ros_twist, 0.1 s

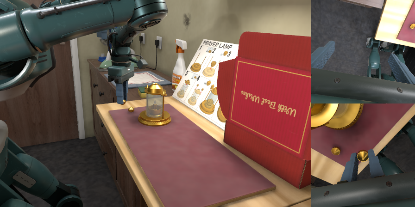R 369 32 85, -1 0 -100, -63 -77 0, 22. L 359 323 280, 0 0 -100, 0 -100 0, 110. Base. Camera 169 -777 363, 35 87 -33, 93 -37 2

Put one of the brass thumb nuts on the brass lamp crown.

right_twist: {linear: {x: 0.099, y: -0.067, z: 0.179}, angular: {x: 0.00, y: 0.00, z: 0.00}}
right_gripper: {position: 0.017}
left_twist: {linear: {x: 0.000, y: 0.000, z: 0.000}, angular: {x: 0.00, y: 0.00, z: 0.00}}
left_gripper: {position: 0.110}
cmd_vel: {linear: {x: 0.000, y: 0.000}, angular: {z: 0.00}}
